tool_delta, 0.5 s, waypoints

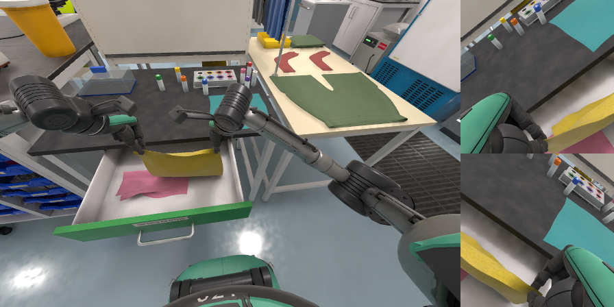R -36 370 309, -7 99 -15, -17 13 98, 0, tips 16 42 122, 16 56 125, 7 45 62, -10 43 56, -22 42 51. L -249 345 286, 10 99 -11, 8 -12 -99, 0, tips 14 -40 125, 18 -49 125, 6 -45 63, -10 -43 56, -22 -41 51. Base. Head -8 42. Camera 1249, 2 78 62, 100 -2 0

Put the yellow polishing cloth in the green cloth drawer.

R496446574518501501500t501508497i501489496m500500500r500500500l500500500 L496554576482501498500t502482494i502516493m500500500r499501500l500500500 B500500500
